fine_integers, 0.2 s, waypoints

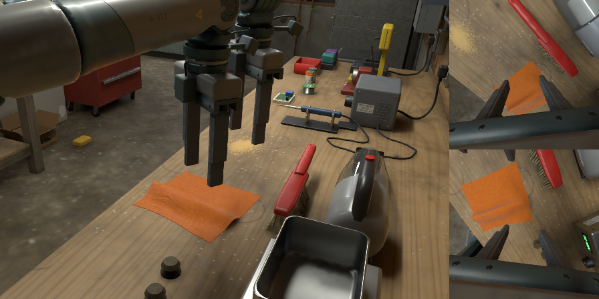R 601 220 135, -1 -1 -100, 81 -59 0, 69. L 619 385 145, -1 0 -100, 81 -59 -1, 68. Camera 844 -325 450, -32 85 -43, 93 37 4
60081,22007,13463,27988,14238,-157,6904,61928,38523,14471,-27952,-14173,71,6836

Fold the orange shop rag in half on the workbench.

60864,23123,8250,25685,18126,-64,6904,63309,36708,8638,-25695,-18080,30,6836
